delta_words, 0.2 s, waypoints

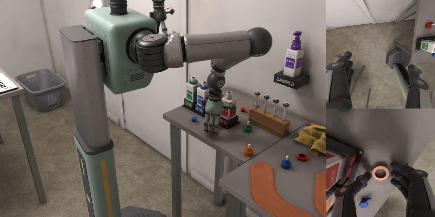R 204 846 1343, -1 100 0, -36 0 -93, 45, tips 0 -31 144, 23 31 146, 0 32 146, -23 32 146. L -36 563 1848, 0 100 0, 48 0 -88, 126, tips 0 76 145, 23 -74 147, 0 -74 147, -23 -74 147. Base. Camera 1720, -2 48 88, 100 3 0

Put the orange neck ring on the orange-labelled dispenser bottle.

R down 6 tipaway 0 close 7t500504501i500496501m500496501r500496501 L right 0 tipaway 0 B500500500
